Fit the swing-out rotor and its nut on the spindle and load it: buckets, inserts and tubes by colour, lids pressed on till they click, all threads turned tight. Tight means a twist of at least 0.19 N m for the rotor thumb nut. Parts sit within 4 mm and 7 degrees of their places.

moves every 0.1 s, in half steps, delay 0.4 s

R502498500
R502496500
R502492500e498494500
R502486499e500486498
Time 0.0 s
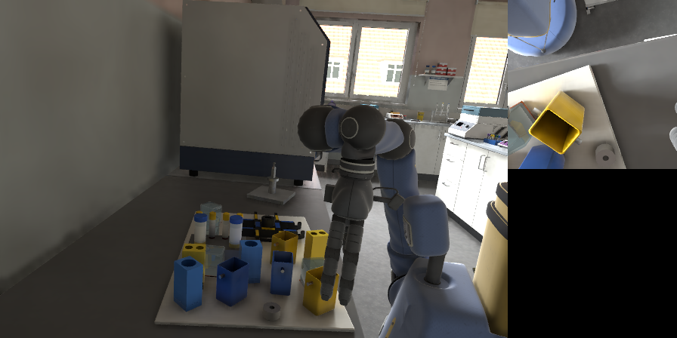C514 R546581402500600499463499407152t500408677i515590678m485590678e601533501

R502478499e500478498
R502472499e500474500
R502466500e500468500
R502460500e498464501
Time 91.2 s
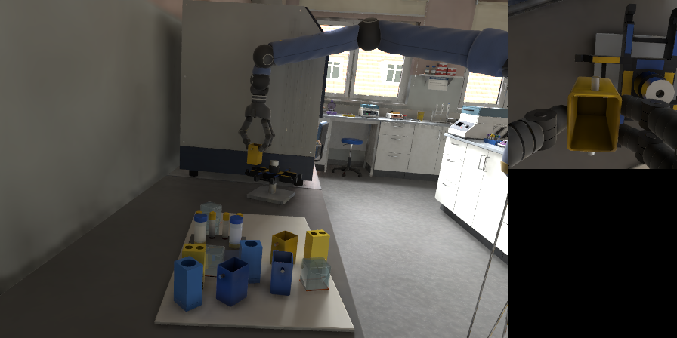C514 R506566617500600499591499458041t500469676i515532678m485532677e612446617

R503496497502500500500
hold
R503506497
R501526496
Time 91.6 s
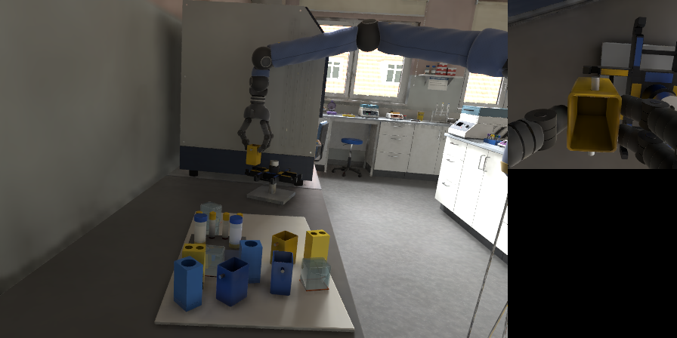C514 R506566619500600500591500458041t500469676i515532678m485532677e612446617

R501546496e479548493
R501558496
R504564499500502500500
R502562499
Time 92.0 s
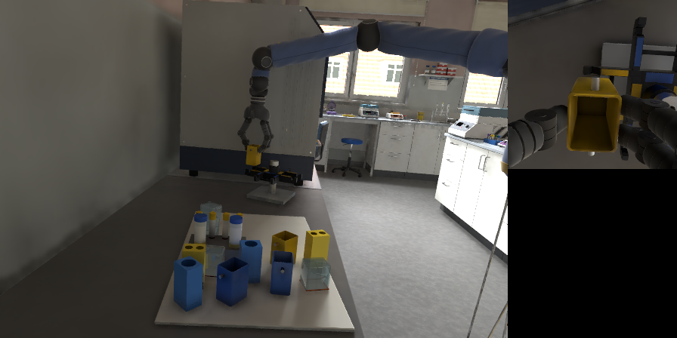C514 R506568618500600501591500458041t500469676i515532678m485532677e611448617

R503552497
R503536497e489544495
R503520497e491542496
hold
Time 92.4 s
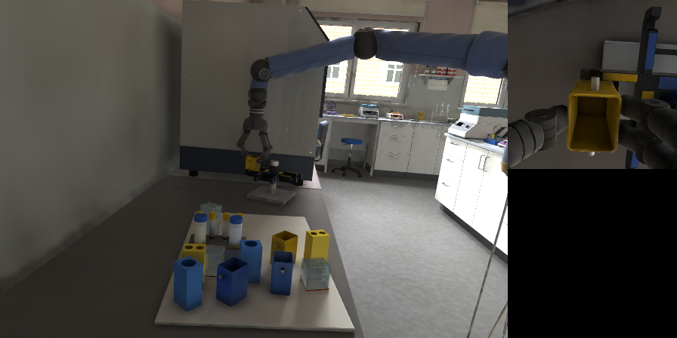C514 R506580618501600501591500457041t500469676i515532678m485532677e609455617

hold
hold
R502500499t500510498i500492498m500493499
Rt500503499i500497499m500497499
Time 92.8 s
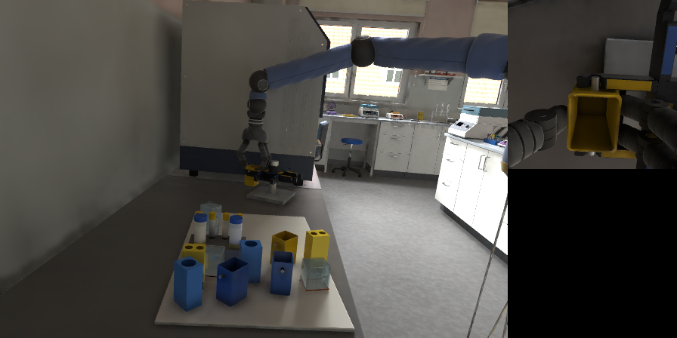C514 R506589618501600501590500457041t500468676i515531677m485532677e608462616

Rt500499500i500501500m500501500
Rt500498500i500502500m500502500
Rt500498500i500503501m500504501
hold
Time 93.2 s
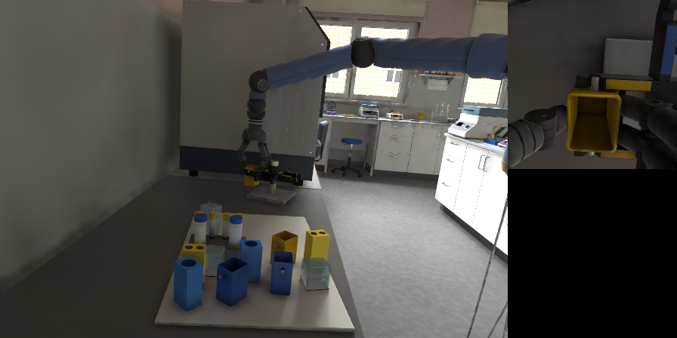C514 R506589618501600501590500457041t500468676i515531677m485532677e608463616

Ri500503501
Ri500504501
R505488497m500504501
R505466497i500504501
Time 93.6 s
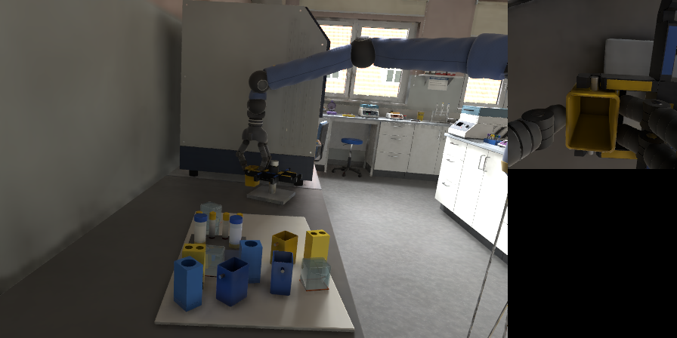C514 R506589618501600500590500457045t500465676i515532677m485533677e608463616

R504444493t500499500m500501500
R506432485t500498500i500501500
R505434470500498498500i500499500
R507446454502496499500i500499500
